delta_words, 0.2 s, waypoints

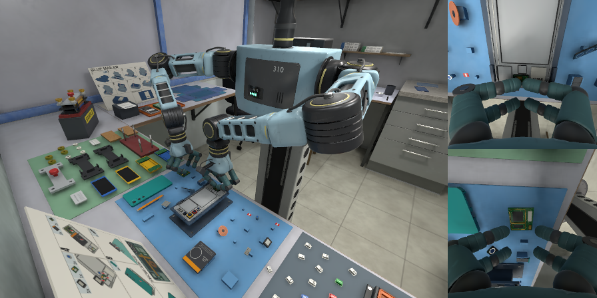R -142 490 640, 16 98 -13, 63 0 77, 32, tips 19 -24 109, 19 24 109, -19 24 109, -19 -24 109. L -10 469 522, 3 100 -6, -75 6 66, 0, tips 18 8 105, 19 -9 105, -19 -11 109, -19 11 109. Base. Camera 506, 0 52 86, 100 0 0

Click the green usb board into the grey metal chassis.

R left 1 near 1 tipaway 0 open 1t500499500i500500500m500500500r500500500 L right 2 up 5 near 1 tipaway 1 tipright 1 open 11t500507508i500495508m500500499r500500499 B500500500
